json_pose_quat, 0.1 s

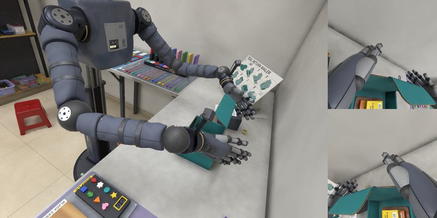R 694 -96 1046, -4 98 -19, 93 -3 -36, 28, tips 55 104 74, 27 143 97, 4 150 106, -18 145 98, -40 122 85. L 681 123 1047, 6 -98 -19, -92 -13 36, 29, tips 55 -104 74, 27 -143 97, 5 -154 102, -17 -145 97, -40 -123 85. Base. Camera 709 -592 1414, -38 74 -56, 85 52 12
{"right": {"position": [0.694, -0.096, 1.046], "rotation": [0.533, -0.630, -0.448, -0.345], "gripper": 0.028, "thumb": [0.055, 0.104, 0.074], "index": [0.027, 0.143, 0.097], "middle": [0.004, 0.150, 0.106], "ring": [-0.018, 0.145, 0.098], "little": [-0.040, 0.122, 0.085]}, "left": {"position": [0.681, 0.123, 1.047], "rotation": [0.514, 0.652, -0.413, 0.375], "gripper": 0.029, "thumb": [0.055, -0.104, 0.074], "index": [0.027, -0.143, 0.097], "middle": [0.005, -0.154, 0.102], "ring": [-0.017, -0.145, 0.097], "little": [-0.040, -0.123, 0.085]}, "base": [0.000, 0.000, 0.000]}

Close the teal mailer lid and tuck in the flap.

{"right": {"position": [0.693, -0.096, 1.047], "rotation": [0.532, -0.630, -0.448, -0.345], "middle": [0.004, 0.153, 0.102], "ring": [-0.018, 0.144, 0.098]}, "left": {"position": [0.681, 0.123, 1.048], "index": [0.027, -0.142, 0.098]}}
